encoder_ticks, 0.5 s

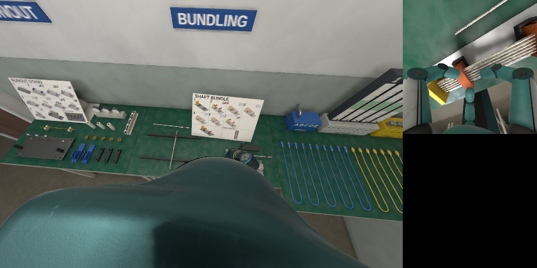R joints 31 -6 107 38 -87 111, 360 -93 840, 0 0 -100, -76 -65 0, 42, tips 0 -29 136, 25 15 136, -25 15 136. Torso joints 764. Base. Camera 92 17 1640, 46 13 -88, 27 -96 0
2405,1985,3261,2475,1056,3308,42,0,-29,136,25,15,136,-25,15,136,764,0,0,2048

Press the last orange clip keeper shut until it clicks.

2403,1987,3230,2475,1079,3292,42,0,-29,137,25,15,136,-25,15,137,763,0,0,2048
